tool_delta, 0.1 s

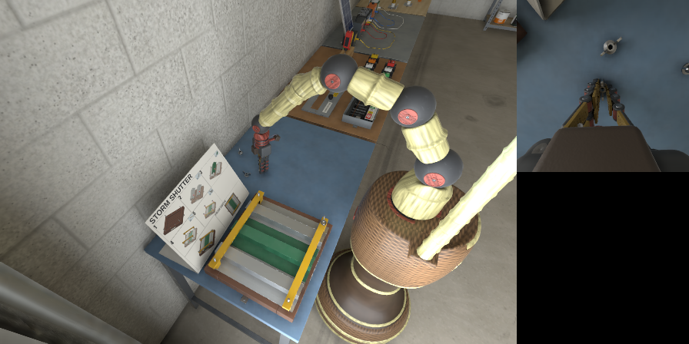R -6 1011 922, 1 100 0, -50 0 86, 12. Base. Camera 1834, -2 75 66, 100 3 0

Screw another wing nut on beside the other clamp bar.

R505493475500501498488 B500500500
